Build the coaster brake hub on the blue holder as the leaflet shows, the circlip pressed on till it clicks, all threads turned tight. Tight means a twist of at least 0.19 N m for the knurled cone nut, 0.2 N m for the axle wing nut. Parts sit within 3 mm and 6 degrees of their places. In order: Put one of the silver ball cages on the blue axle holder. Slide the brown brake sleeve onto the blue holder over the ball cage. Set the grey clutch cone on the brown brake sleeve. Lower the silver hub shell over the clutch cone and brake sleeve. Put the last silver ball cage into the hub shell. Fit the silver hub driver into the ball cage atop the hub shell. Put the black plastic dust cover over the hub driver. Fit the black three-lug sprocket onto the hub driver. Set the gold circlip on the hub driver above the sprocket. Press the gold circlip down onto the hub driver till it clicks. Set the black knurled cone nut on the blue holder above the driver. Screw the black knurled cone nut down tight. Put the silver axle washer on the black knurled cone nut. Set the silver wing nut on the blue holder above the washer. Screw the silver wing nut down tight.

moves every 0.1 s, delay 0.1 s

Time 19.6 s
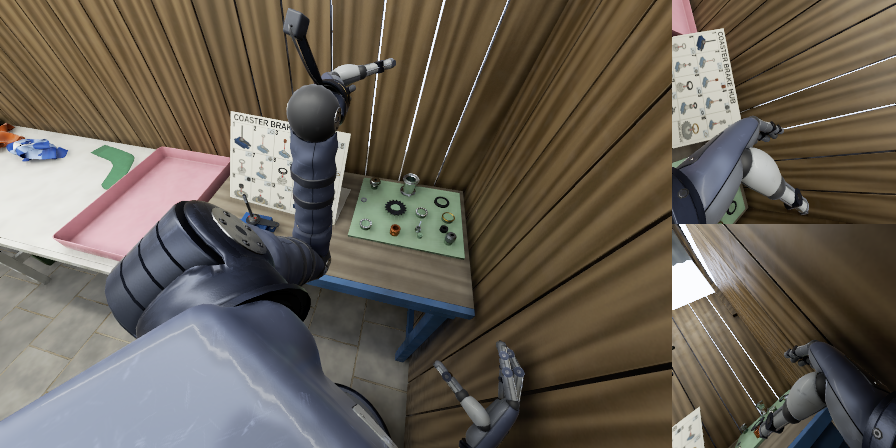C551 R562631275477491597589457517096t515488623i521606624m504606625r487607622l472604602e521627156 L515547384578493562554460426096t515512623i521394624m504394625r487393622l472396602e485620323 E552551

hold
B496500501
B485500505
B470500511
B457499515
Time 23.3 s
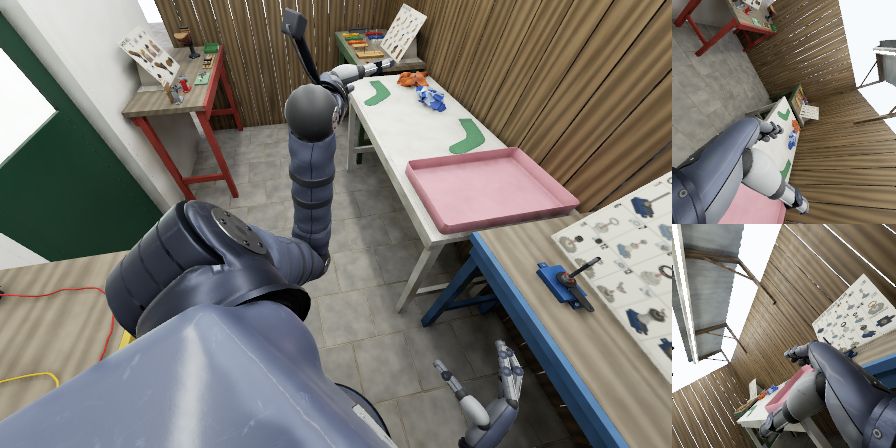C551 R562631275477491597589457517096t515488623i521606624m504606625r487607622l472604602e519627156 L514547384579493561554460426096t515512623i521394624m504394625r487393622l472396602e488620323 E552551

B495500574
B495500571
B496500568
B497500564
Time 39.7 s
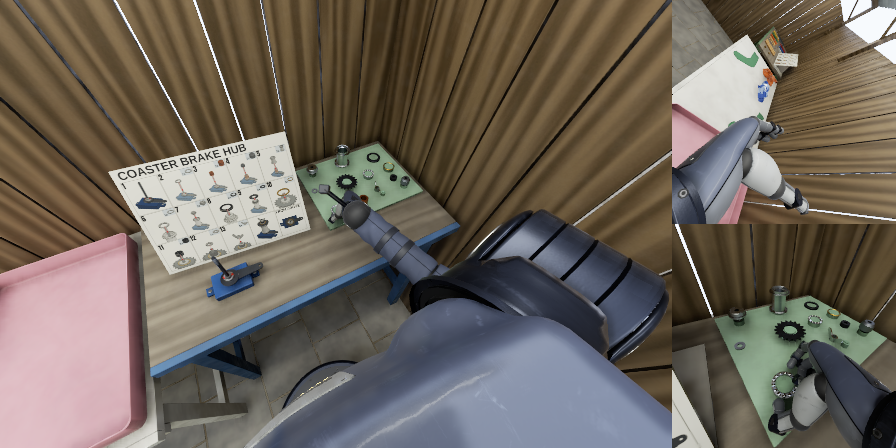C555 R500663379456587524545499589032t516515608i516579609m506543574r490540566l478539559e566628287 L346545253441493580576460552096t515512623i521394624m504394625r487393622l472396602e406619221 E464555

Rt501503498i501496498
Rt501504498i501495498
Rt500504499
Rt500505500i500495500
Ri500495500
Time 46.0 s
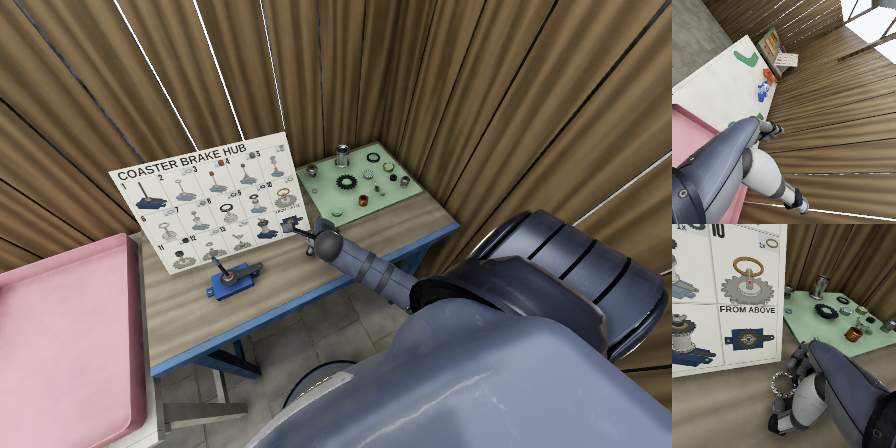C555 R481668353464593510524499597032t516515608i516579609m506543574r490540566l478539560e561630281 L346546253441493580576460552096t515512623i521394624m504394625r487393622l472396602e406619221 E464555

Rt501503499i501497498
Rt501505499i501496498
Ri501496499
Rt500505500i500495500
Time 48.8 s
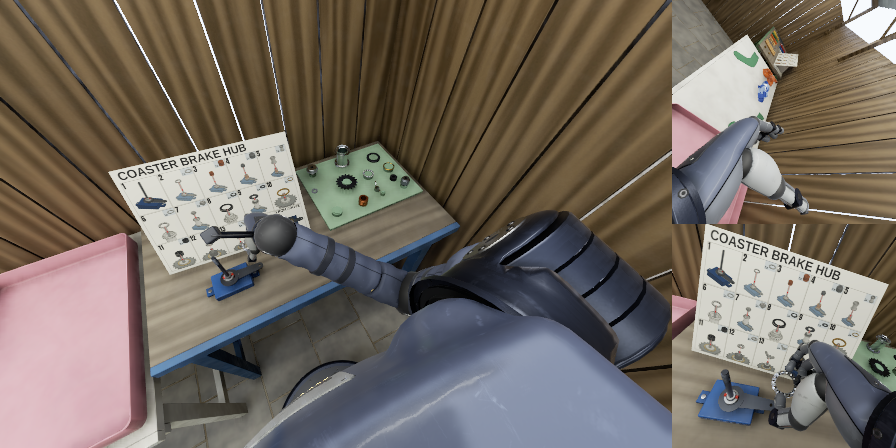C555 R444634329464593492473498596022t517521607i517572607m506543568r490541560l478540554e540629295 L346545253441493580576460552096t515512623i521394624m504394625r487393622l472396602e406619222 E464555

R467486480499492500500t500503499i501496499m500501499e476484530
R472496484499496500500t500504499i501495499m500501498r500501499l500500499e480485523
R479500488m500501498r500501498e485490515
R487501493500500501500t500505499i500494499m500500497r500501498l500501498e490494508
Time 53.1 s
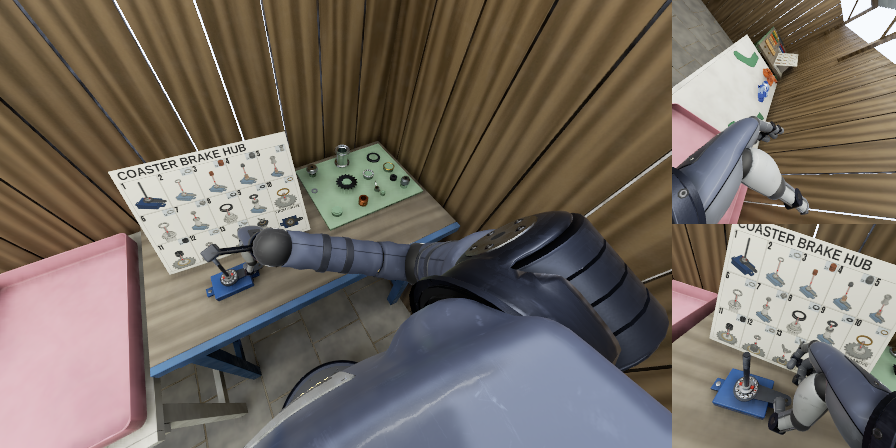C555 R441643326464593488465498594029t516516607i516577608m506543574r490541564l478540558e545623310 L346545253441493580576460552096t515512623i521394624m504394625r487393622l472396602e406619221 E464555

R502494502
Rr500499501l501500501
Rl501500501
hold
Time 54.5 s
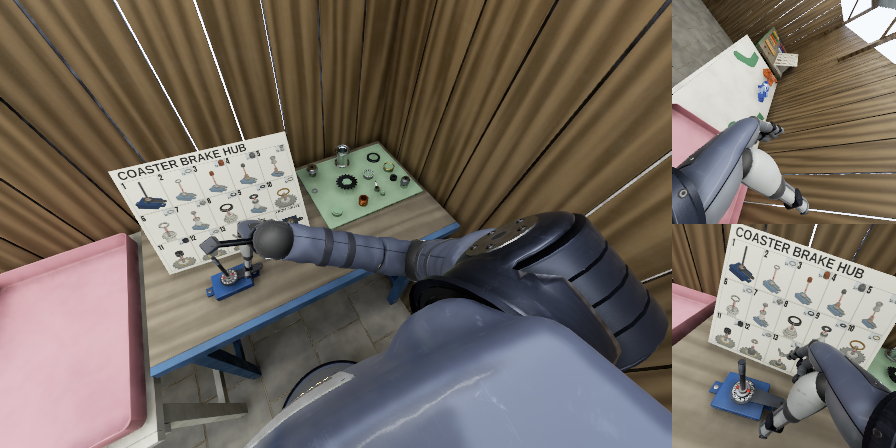C555 R442639327464593488465498594072t515488623i515605624m506543574r490540566l479539560e545622311 L346545253441493580576460552096t515512623i521394624m504394625r487393622l472396602e406619221 E464555

R522502513500506502500t500512502i500489502
R534504519501510504500t500515501i500488501e536497496
R543505523502514506500i500487500e544495493
R545506525502516506500i500490500
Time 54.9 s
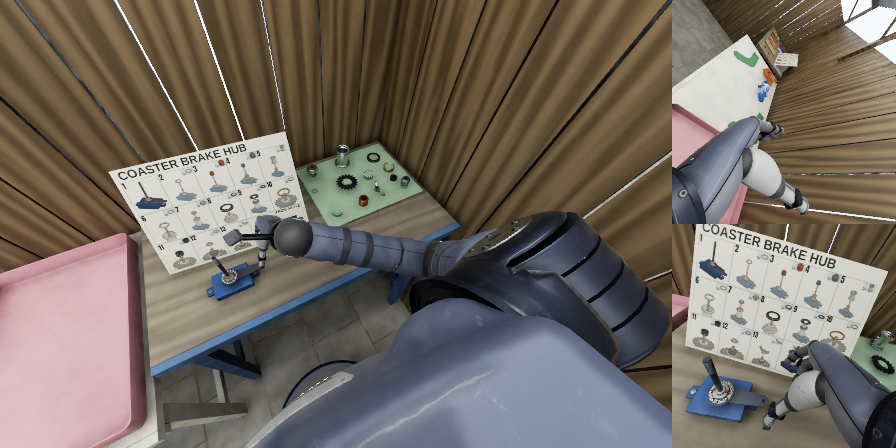C555 R453641333459591494476496597054t515499625i515593626m506543574r490540566l479539560e554622310 L346546253441493580576460552096t515512623i521394624m504394625r487393622l472396602e406619221 E464555

R544506524501517506500i500488500
R543505523501517507500t500502498i500495500
R542505523502518507500t500510500i500496500e535492484
R541506523502518507500t500503500i500497500
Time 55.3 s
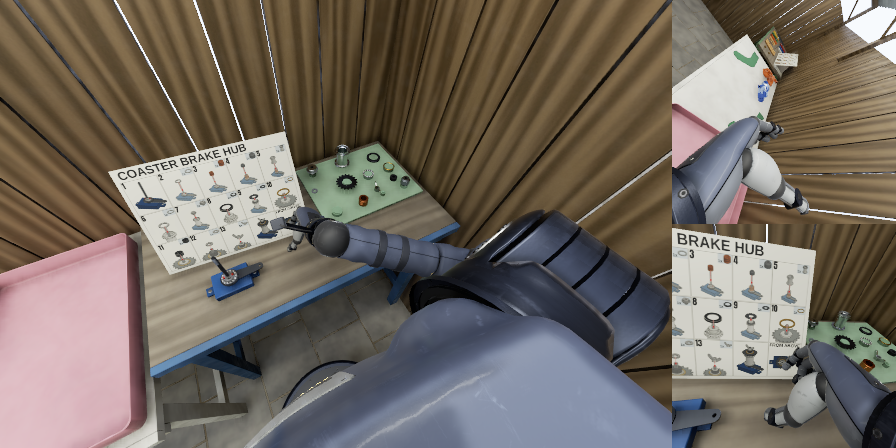C555 R472643344450586507502493600042t515505624i515582626m506543574r490540566l479539560e573619303 L346546253441493580576460552096t515512623i521394624m504394625r487393622l472396602e406619221 E464555

R541506523502518507500t500506500i500492499m500500498r500500498l500500498
R541505522502518506500i500499500m500501500r499500500l500499500
R541505522502518506500e521493484
R540506522502517507500t500501500i500501500m500500501r500500501l500500501e518493485
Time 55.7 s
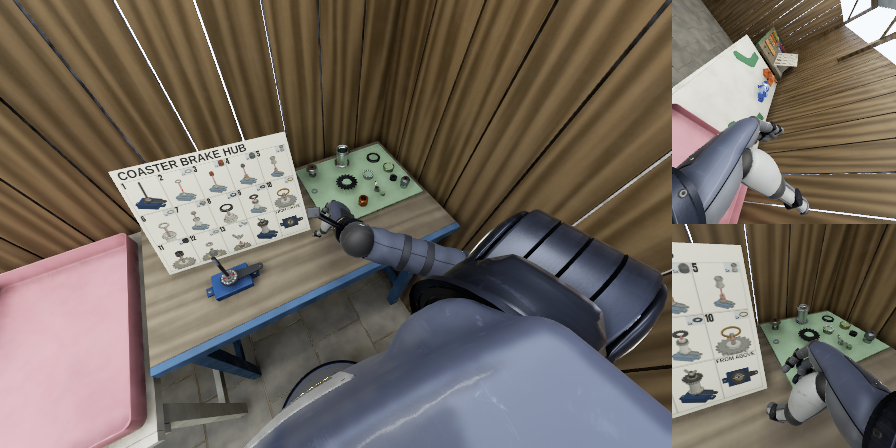C555 R490645355446580524530492595033t515512624i515577625m506544574r490540565l479539559e585616295 L346545253441493580576460552096t515512623i521394624m504394625r487393622l472396602e406619221 E464555

R540506523502517507500t500502500i500501500e515495484
R541506523502518506500e511497484
R541505523502518506500t500501500e508498485
R542506524501517506500e507498486
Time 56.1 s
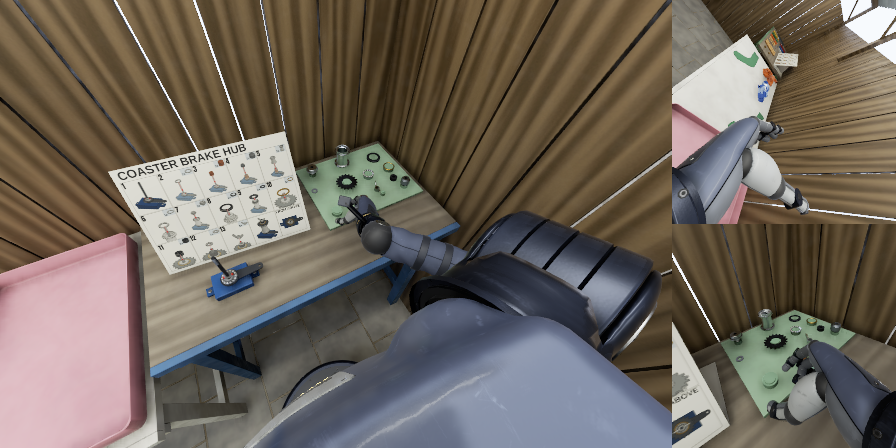C555 R509647365446574541555494584032t515514624i515579625m506544574r490540566l479539560e592613289 L346545253441493580576460552096t515512623i521394624m504394625r487393622l472396602e406619221 E464555

R542506524501516506500e506498488
R537505521502514505500e505498491
R531504517501511504500
R522502513501507502500
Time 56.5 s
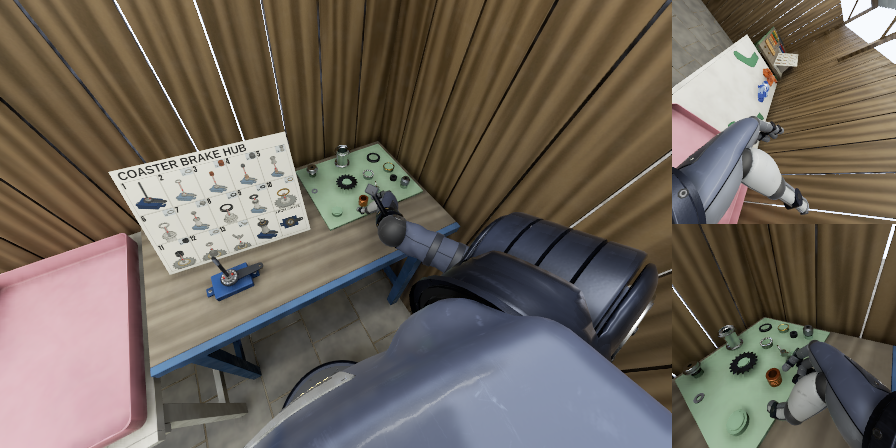C555 R526649376450568554572498569032t515514624i515579625m506544574r490540566l479539560e595612284 L346546253441493580576460552096t515512623i521394624m504394625r487393622l472396602e406619221 E464555

R513501508501504501500
R507501503
R502500501500501500500
R500500500
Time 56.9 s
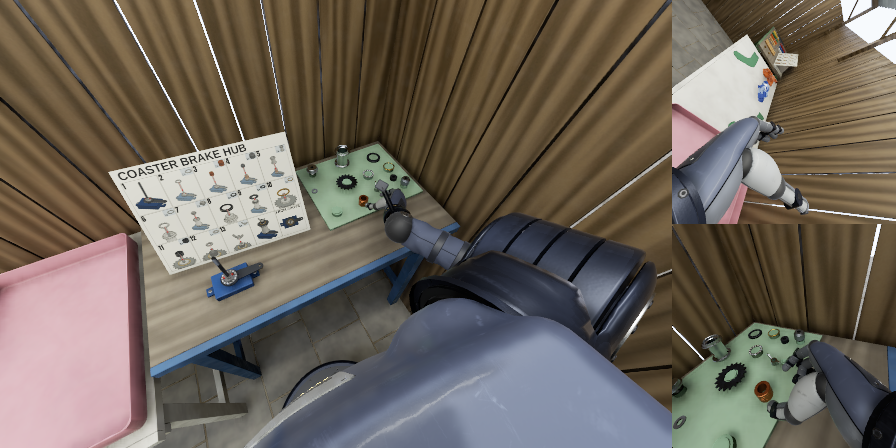C555 R532650379452567557576499565032t515514624i515579625m506544574r490540566l479539560e596612282 L346546253441493580576460552096t515512623i521394624m504394625r487393622l472396602e406619221 E464555

hold
hold
hold
R496506505500498500500
R492512511500497500500
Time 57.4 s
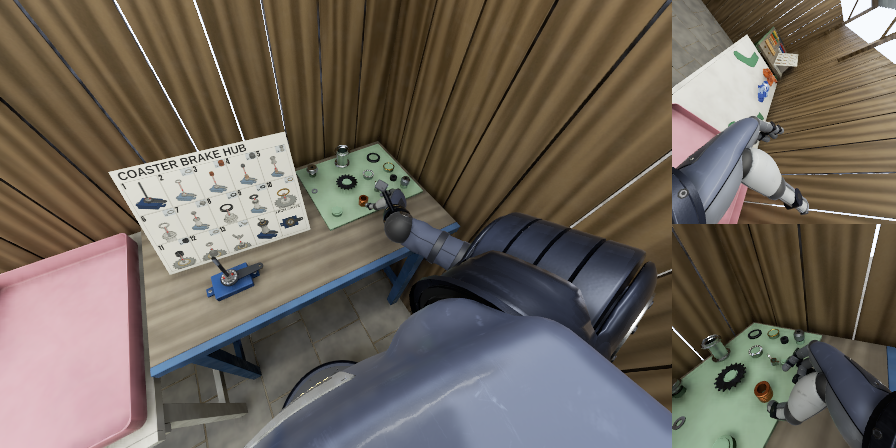C555 R531650379452567557576499565032t515514624i515579625m506544574r490540566l479539560e596612282 L346546253441493580576460552096t515512623i521394624m504394625r487393622l472396602e406619221 E464555

R490514514500496500500e492504512
R490514514500496500500t500504500i500496500e493503513
R491513511t500505500i500495500
R492511508500499500500i500495500
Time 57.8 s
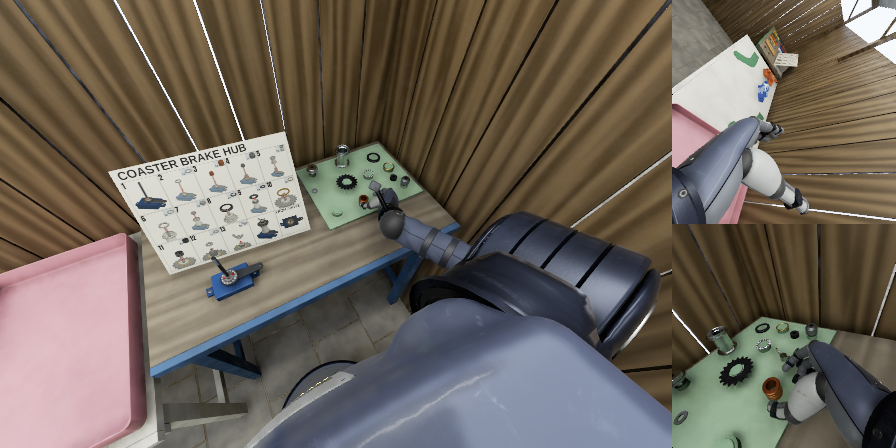C555 R527656385449567554572499569030t515516624i515577625m506544574r490540566l479539560e592613287 L346545253441493580576460552096t515512623i521394624m504394625r487393622l472396602e406619221 E464555

R493508506t500504500i500495500
R495506505t500504500i500495500
R497503503t500504500i500495500
Rt500504500i500495500
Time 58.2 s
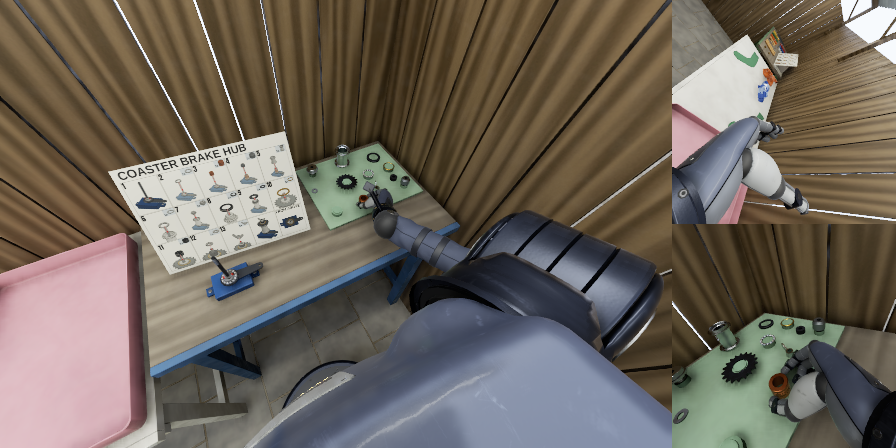C555 R524660387449567554572499570022t515521625i515571626m506543574r490540566l479539560e588616289 L346545253441493580576460552096t515512623i521394624m504394625r487393622l472396602e406619222 E464555

Rt500504500i500495500
Rt500505500i500495500
Rt500502500i500499500
Rt500507498i501491498m500500499r500500499l500500499
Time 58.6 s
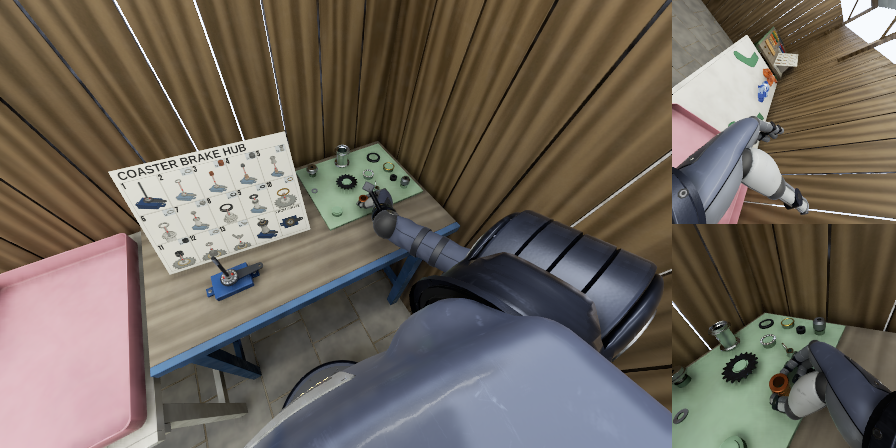C555 R524660387449567554572499570017t516524625i515568626m506543574r490540566l479539560e588616289 L346545253441493580576460552096t515512623i521394624m504394625r487393622l472396602e406619221 E464555

Rt501515496i502483495m500500497r500500497l500500497
Rt502521493i503478492l501500497
Rt502521494m500500497r500500497
Rt502522494i503479493m500500497r500500497l501501498
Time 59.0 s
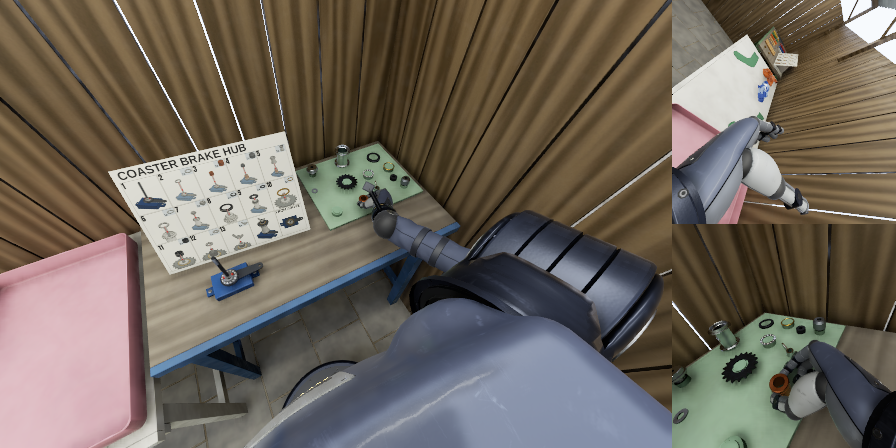C555 R524660387449567554572499570014t515525624i516566625m506544571r490540563l479539557e588616289 L346545253441493580576460552096t515512623i521394624m504394625r487393622l472396602e406619221 E464555

R500498500m500500497r500500497l501500498
R500489500m500500497r500500497l500500498
R498479498m500500497r500500497l500500498
R489475490500498500500e506494504
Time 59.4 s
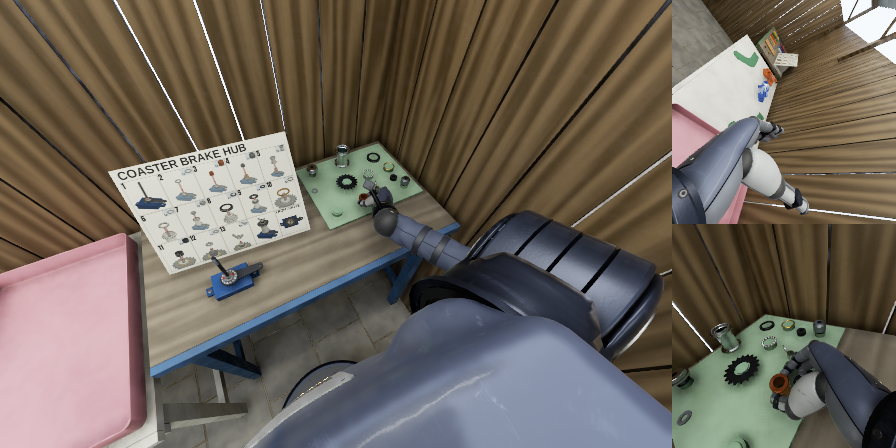C555 R524657387449567554572499570014t515526624i516566625m506544568r491540560l479539554e588616289 L346545253441493580576460552096t515512623i521394624m504394625r487393622l472396602e406619221 E464555

R477476481500496500500m500500497r500501498l500501498e501498503
R467481475499495500500e493504500
R462485471500495500500e488509497
R460486469500494500500m500501498r499501499l500501499e486510497
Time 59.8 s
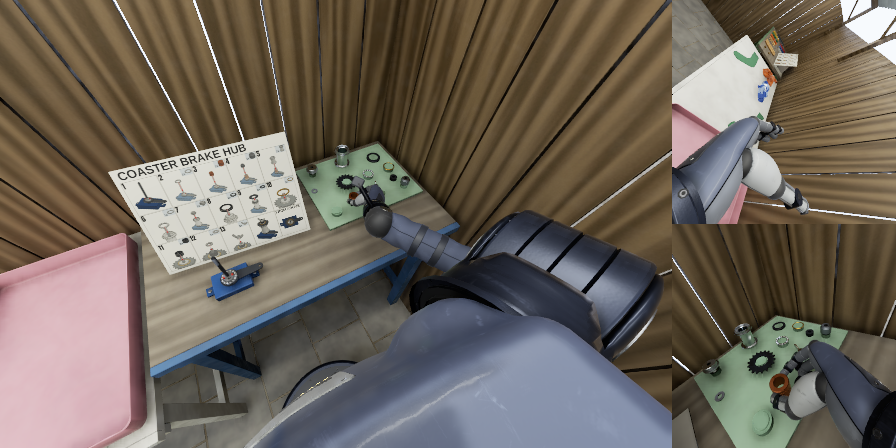C555 R513648379446567550567499574014t515526624i515566625m506544564r491541558l479540552e588616290 L346546253441493580576460552096t515512623i521394624m504394625r487393622l472396602e406619221 E464555

R460486469500492500500e485511498
R461487470500492500500e484511498
R461487470500492501500r500501499l500501499e482511498
R460487469500492501500e480511498
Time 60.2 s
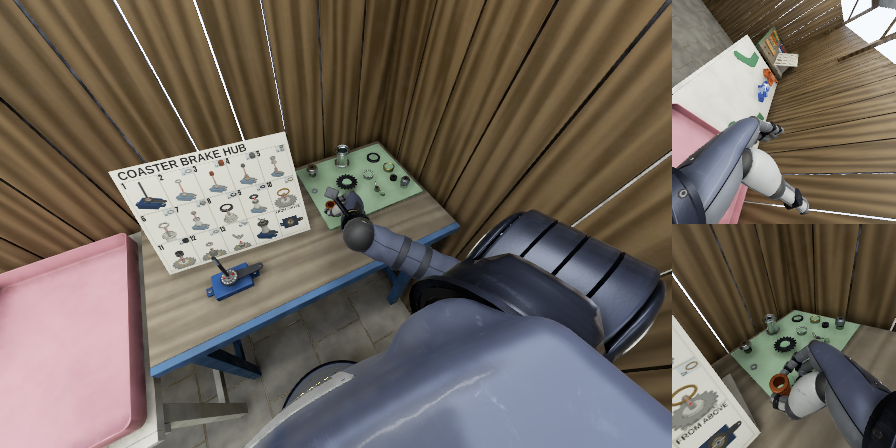C555 R495642365441567544559499581015t515526624i515566625m506545563r490541557l478541552e582620289 L346546253441493580576460552096t515512623i521394624m504394625r487393622l472396602e406619221 E464555

R460487469500492500500e477512499
R461487469500492500500e475512499
R461487469500492500500e473511498
R461486470500492500500e471510498
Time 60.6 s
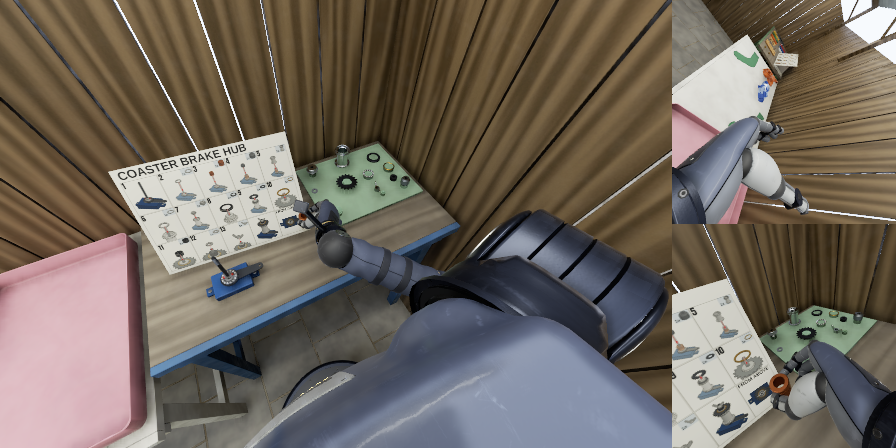C555 R477636351436567537549499587015t515526624i515566625m506545563r490542556l478542551e571626288 L346546253441493580576460552096t515512623i521394624m504394625r487393622l472396602e406619221 E464555

R460486470500492500500e469510498
R460487469500492501500e468509497
R461487469500492501500e467508497
R461487470500492500500e465506496
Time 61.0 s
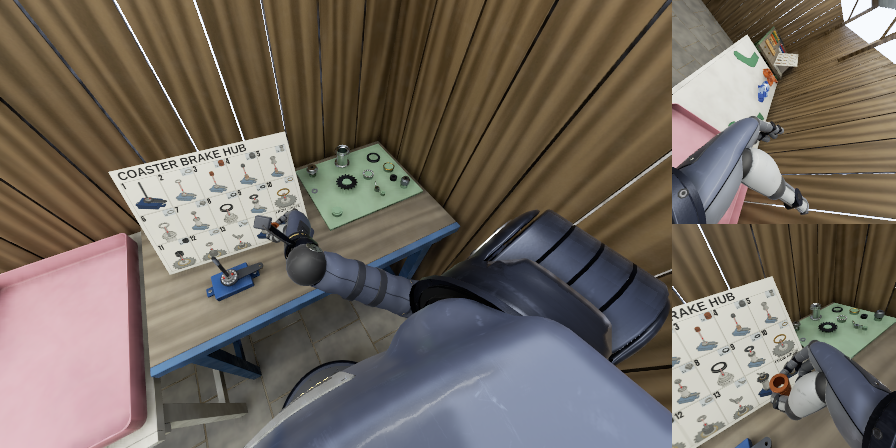C555 R459630337432567529539499592015t515526624i515566625m506545563r490542556l478542551e557630287 L346546253441493580576460552096t515512623i521394624m504394625r487393622l472396602e406619221 E464555

R461487470500493500500e464502504
R461487470499494500500e464499510
R463489472499495500500e464499504
R466493479500496500500e467499497
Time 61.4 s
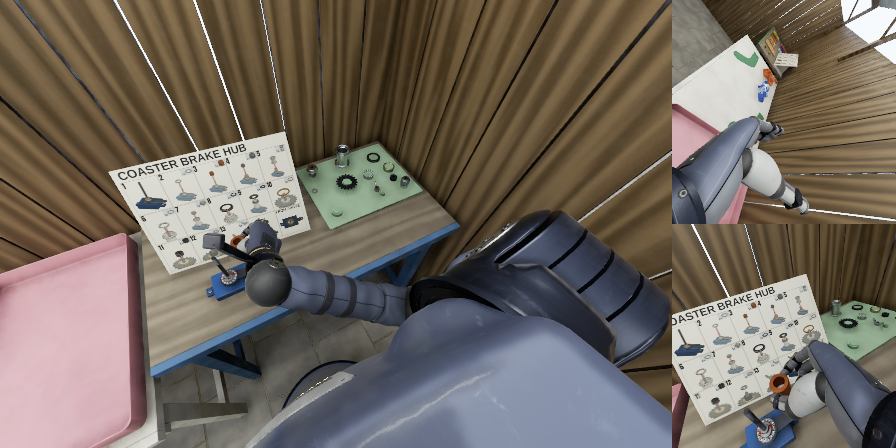C555 R442624324429567522529499596015t515526624i515566625m506545563r490542556l478542551e541631288 L346546253441493580576460552096t515512623i521394624m504394625r487393622l472396602e406619221 E464555

R470498487e473499496
R478501493
R486501496
R494500499
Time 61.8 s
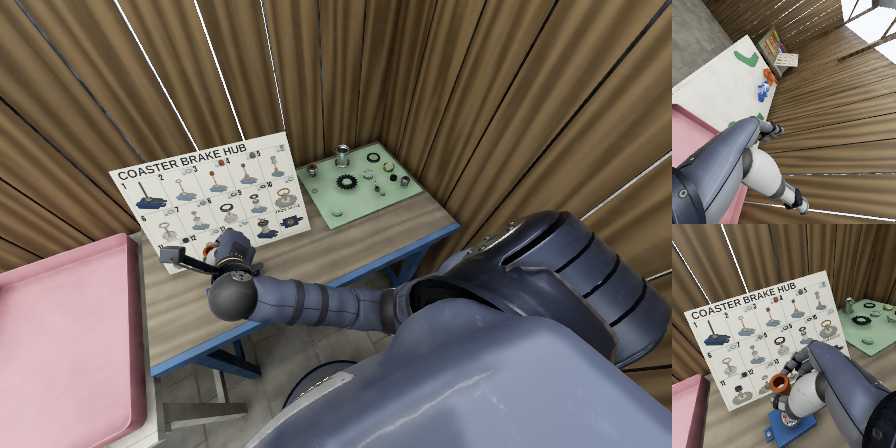C555 R430624319429567521527499596015t515526624i515566625m506545563r490542556l478542551e529631287 L346546253441493580576460552096t515512623i521394624m504394625r487393622l472396602e406619222 E464555

hold
hold
hold
hold
R500501500
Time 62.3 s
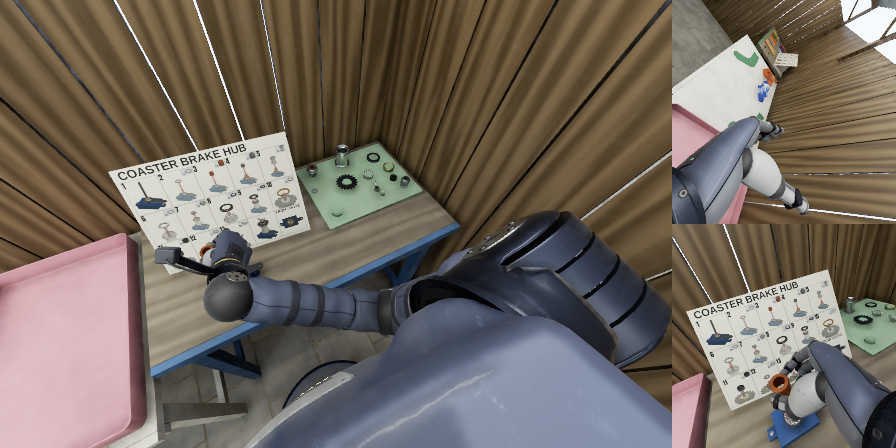C555 R429624319429567521527499596015t515526624i515566625m506545563r490542556l478542551e527631287 L346545253441493580576460552096t515512623i521394624m504394625r487393622l472396602e406619221 E464555

R500503500500501501500
R501506500
R501511500500499500500
R501518501500496500500
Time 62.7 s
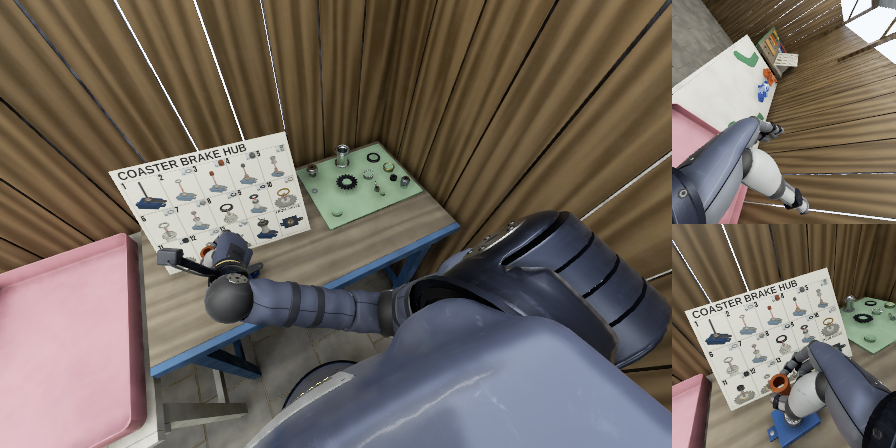C555 R429625319428567521528499596015t515526624i515566625m506545563r490542556l478542551e528631286 L346546253441493580576460552096t515512623i521394624m504394625r487393622l472396602e406619221 E464555

R501524501500493500500t504522493r500501499e519500508
R501529501500490500500e523499512
R501532502500488500500e524499512
R500532502500488500500e522498512
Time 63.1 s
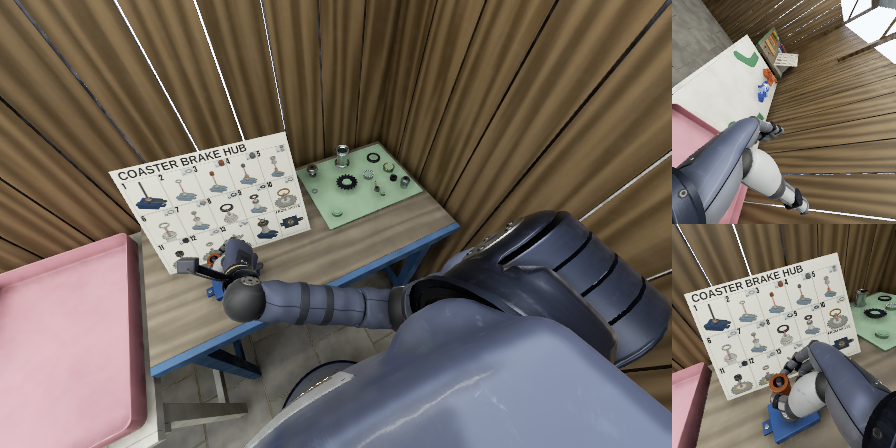C555 R429636319427567514518499598015t516526624i515566625m506545563r490543556l478542551e536631289 L346546253441493580576460552096t515512623i521394624m504394625r487393622l472396602e406619221 E464555

R500529501500490500500e518497511
R501522500500493500500
R501514500499496500500t501521494
R501508500499500500500
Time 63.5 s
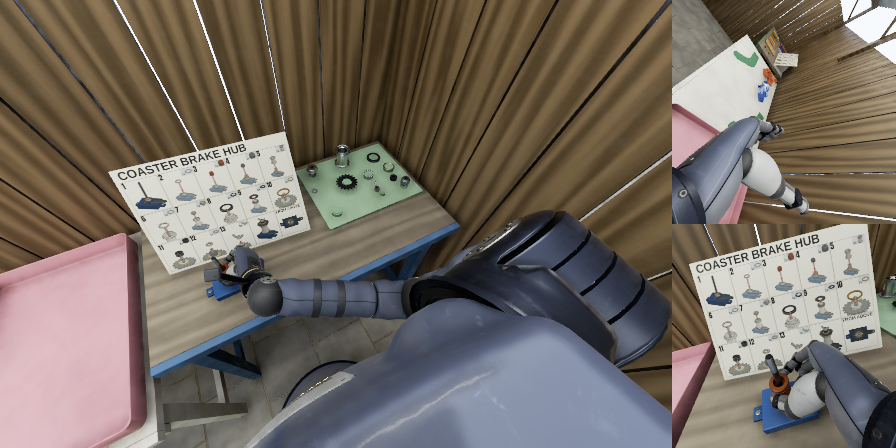C555 R429648319426567503503499600014t517526624i515566625m506545563r490543556l478542551e543630293 L346546253441493580576460552096t515512623i521394624m504394625r487393622l472396602e406619221 E464555

R500505499500505500500
R500502498501510500500
R500502498500514500500
R499502498500516500500
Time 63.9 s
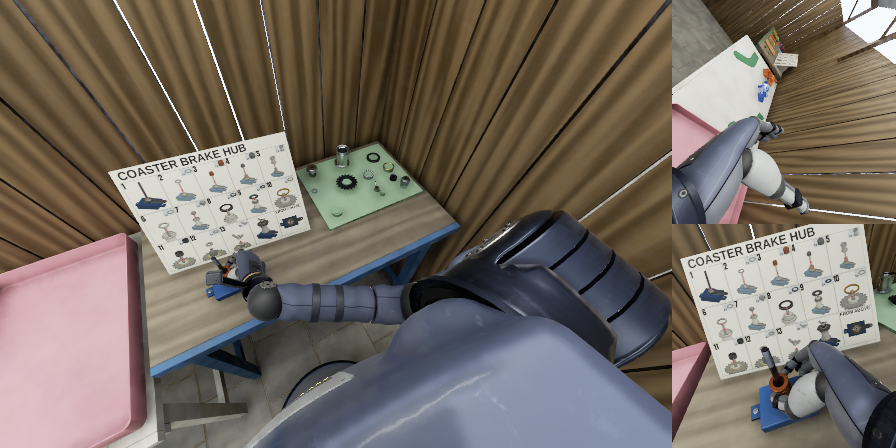C555 R429650319426567508510499600015t516526624i515566625m506545563r490543556l478542551e542631289 L346545253441493580576460552096t515512623i521394624m504394625r487393622l472396602e406619221 E464555

R499502497500516499500e480503480
R500501497500516499500
R500500498500515500500
R500500498500515500500
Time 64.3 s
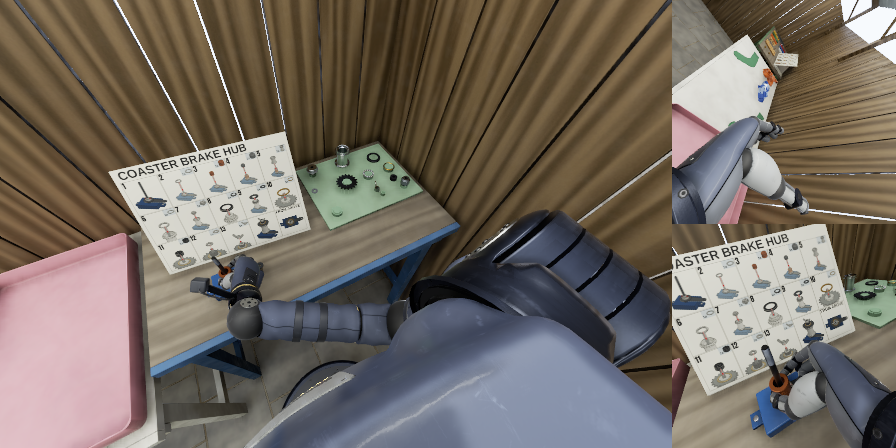C555 R429651319430567525533499594015t516526624i515566625m506545563r490543556l478542551e534633280 L346546253441493580576460552096t515512623i521394624m504394625r487393622l472396602e406619221 E464555

R499500498500514500500e480498493
R499500499500506500500e491498506
R500502501500498500500e502499512
Re504499509
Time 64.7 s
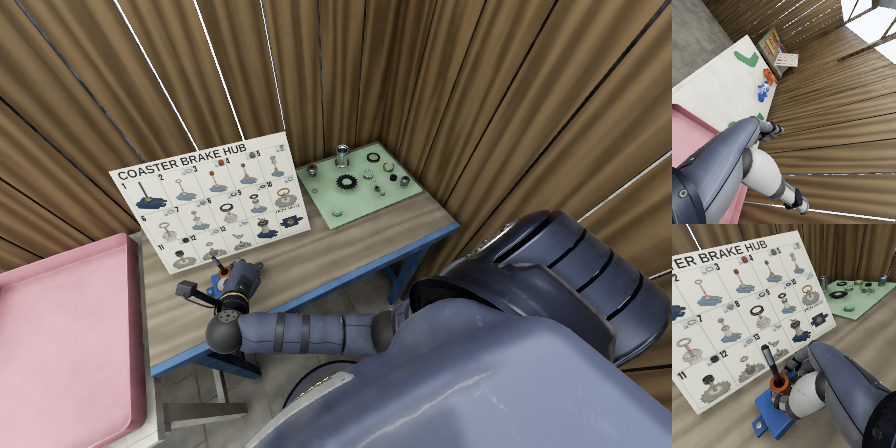C555 R429651319435567536548499587014t513526624i516566625m506545563r490543556l478542551e527632277 L346546253441493580576460552096t515512623i521394624m504394625r487393622l472396602e406619222 E464555

hold
hold
hold
R500501500500502500500t503516496i502484495
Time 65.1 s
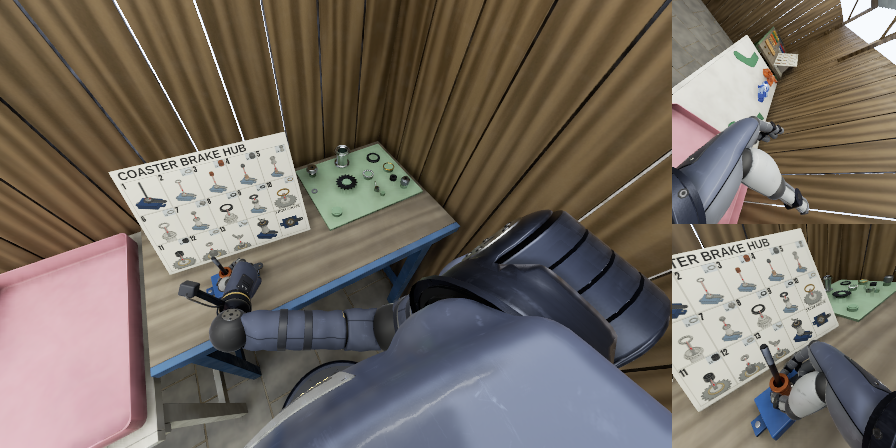C555 R429652319434567535546499589014t515526624i516566625m506545563r490543556l478542551e528632279 L346546253441493580576460552096t515512623i521394624m504394625r487393622l472396602e406619221 E464555

R500501500500503500500t501505499i500494499
Rt500499500i500501500
Rt500498500i500502500
Rt500497500i500503500
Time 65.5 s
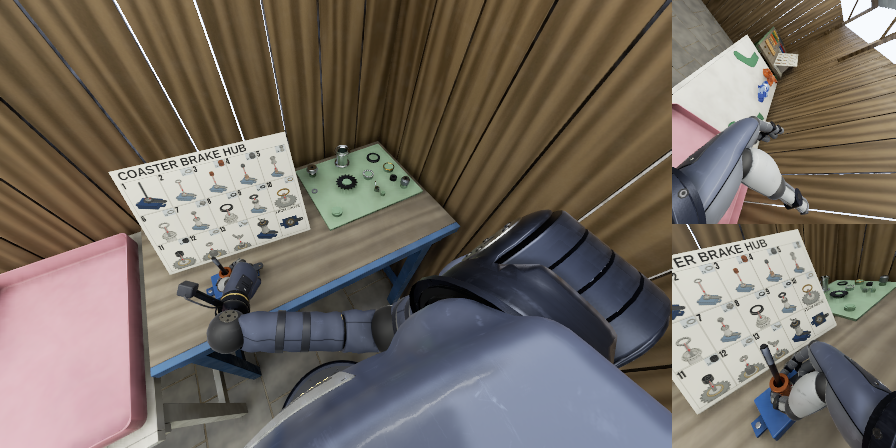C555 R429652319435567536548499588016t515525624i515567626m506545563r490543556l478542551e527632279 L346546253441493580576460552096t515512623i521394624m504394625r487393622l472396602e406619221 E464555

Rt500496500i500504500
Rt500494500i500506500m500499505r500499504l500498503
Rt501496500m500498507l501497505
Rm500499509r500498507l501498506
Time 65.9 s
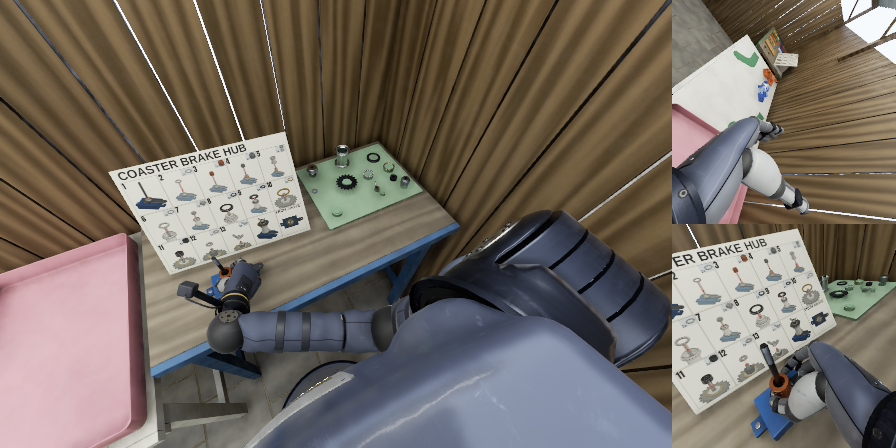C555 R429652319435567537549499587023t514520624i515572626m506544564r490542556l478542551e527632278 L346546253441493580576460552096t515512623i521394624m504394625r487393622l472396602e406619221 E464555

Rm500500506r500499503
R506497497m500501504r500500502l500500504
R515492493t500499500i500501500r500500502l500500502
R524489491t500497500i500503500l500500502
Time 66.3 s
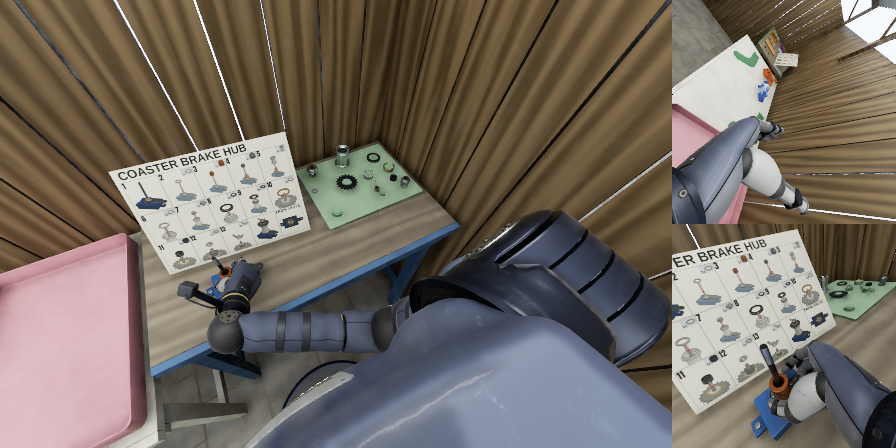C555 R430651318435567537549499587026t515518624i515575626m506543573r490541562l479540557e528632278 L346546253441493580576460552096t515512623i521394624m504394625r487393622l472396602e406619221 E464555

R531488493500501500500m500500501r500500502
R537492505500503500500r500500502e529502503
R540497519500505500500e532500509
R541500527500507500500e531498509
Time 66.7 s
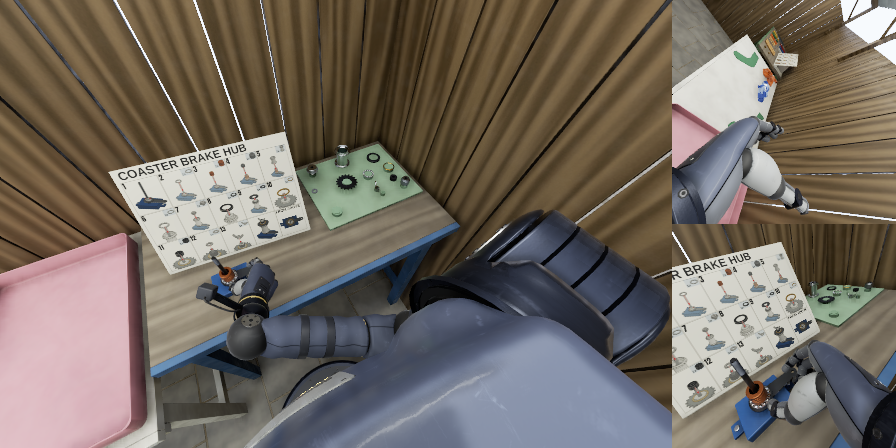C555 R443647317436567538550499586030t515516624i515578626m506544574r490541565l478539559e539633277 L346546253441493580576460552096t515512623i521394624m504394625r487393622l472396602e406619222 E464555

R542500529500509499500e529497507
R542500528499510499500e527496506
R542500528500511500500e526496505
R542500528500511500500e525495505
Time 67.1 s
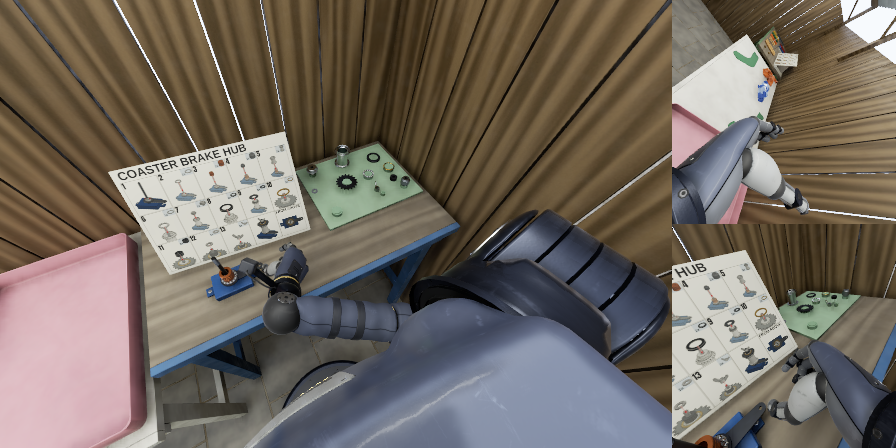C555 R462647329442568545561500580030t515516624i515578626m506544574r490541565l478540559e552632280 L346546253441493580576460552096t515512623i521394624m504394625r487393622l472396602e406619221 E464555

R542500528499511499500e524494505
R542500528499511499500e523493505
R542500528500511499500e523493505
R542500528500511500500e522492505
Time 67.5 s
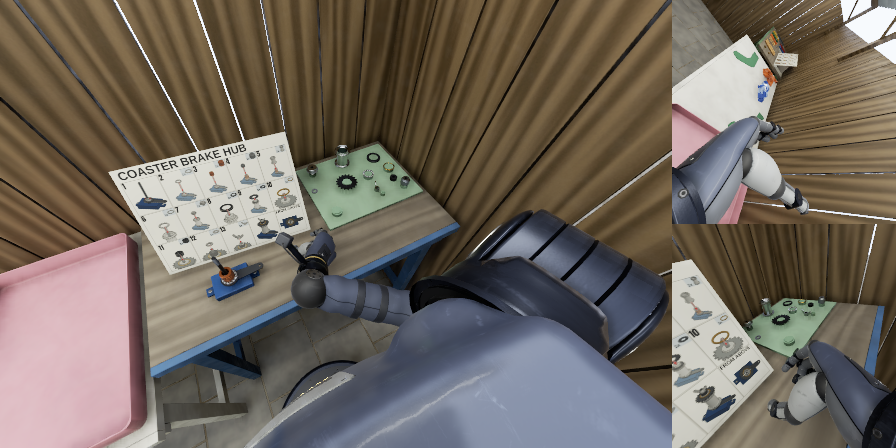C555 R481647341450568553573500569030t515516624i515578626m506544574r490541565l478540559e564629283 L346546253441493580576460552096t515512623i521394624m504394625r487393622l472396602e406619221 E464555

R542500528500511500500e521492505
R542500529500511499500e519491505
R542500529499511499500e518491505
R542500528499511499500e517491505
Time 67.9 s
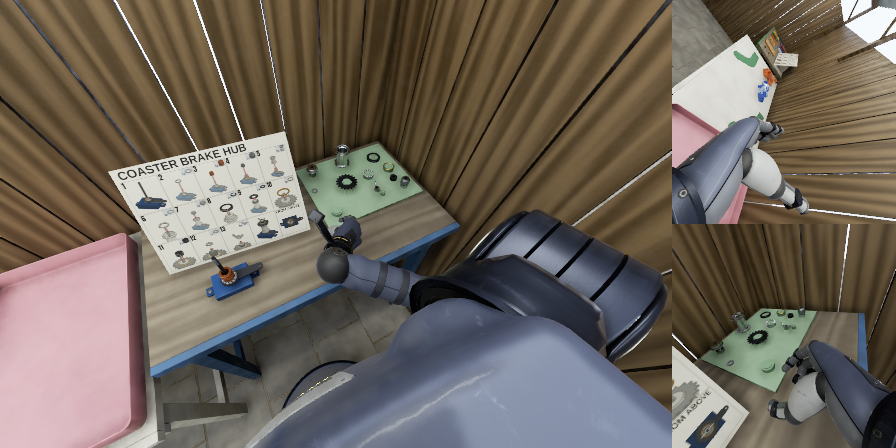C555 R500647354459569560583500556030t515516624i515578626m506544574r490541565l478540559e573625285 L346545253441493580576460552096t515512623i521394624m504394625r487393622l472396602e406619221 E464555

R542500528500511499500e515491505
R541500528500511499500e514491506
R541500528500511500500e513492506
R542500529500511500500e511492506
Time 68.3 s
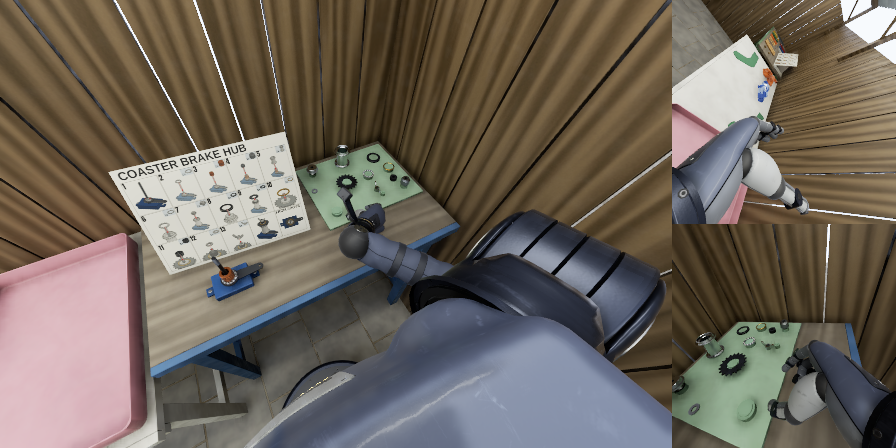C555 R519647367470570565591500542030t515516624i515578626m506544574r490541565l478540559e581621287 L346546253441493580576460552096t515512623i521394624m504394625r487393622l472396602e406619221 E464555

R542500529499511499500e509492507
R542500528499511499500e508492508
R542499528500510499500e507492508
R541499528500509499500e507493508
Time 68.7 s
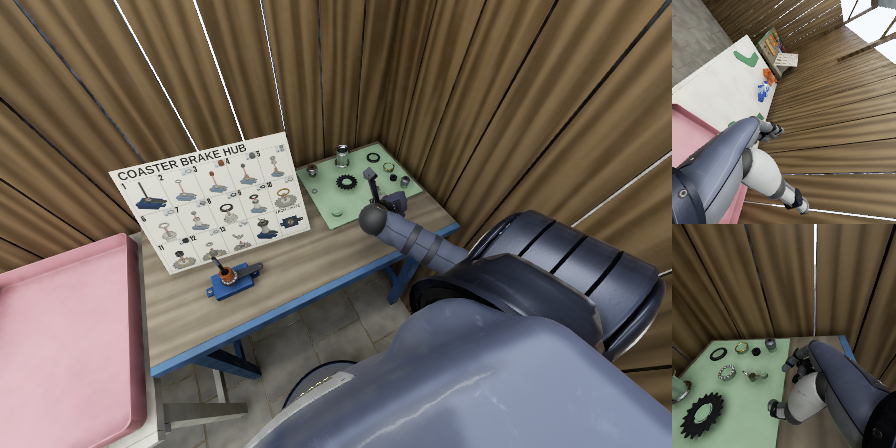C555 R539647379482570569597500526030t515516624i515578626m506544574r490541565l478540559e585618290 L346546253441493580576460552096t515512623i521394624m504394625r487393622l472396602e406619221 E464555

R540500527499509500500e506492510
R535500524499507500500e505493509
R529499520500505499500e505494507
R520500514500503500500e503495505
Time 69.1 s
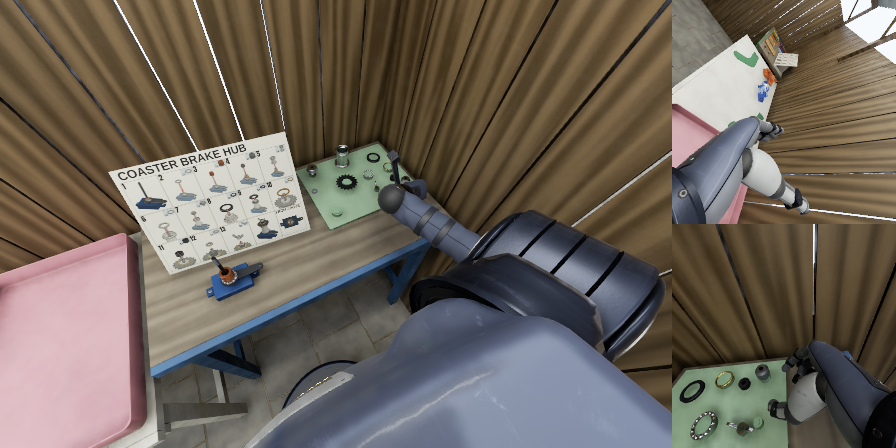C555 R556647391491571570599500514030t515516624i515578626m506544574r490541565l478540559e588614294 L346546253441493580576460552096t515512623i521394624m504394625r487393622l472396602e406619221 E464555

R514499509500502500500e502496503
R508499505e501498502
hold
hold
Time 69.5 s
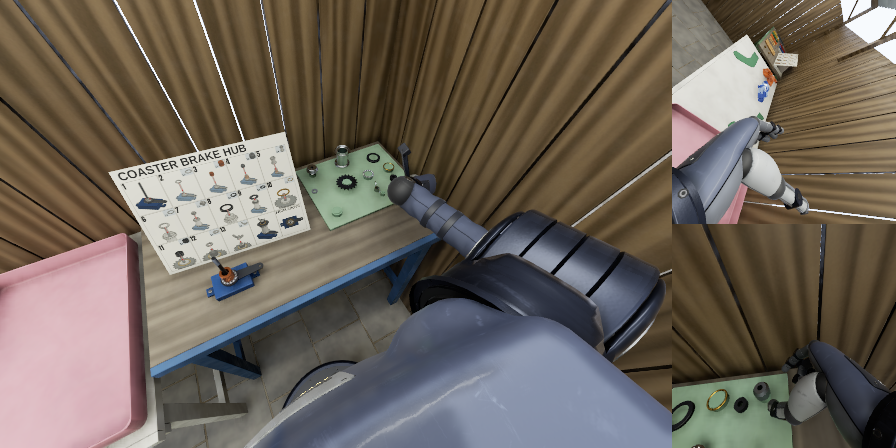C555 R563647396493571570599499511030t515516624i515578626m506544574r490541565l478540559e589613295 L346546253441493580576460552096t515512623i521394624m504394625r487393622l472396602e406619221 E464555

R499506506
R498513513
R497515516
R497515516t500505500i500495500
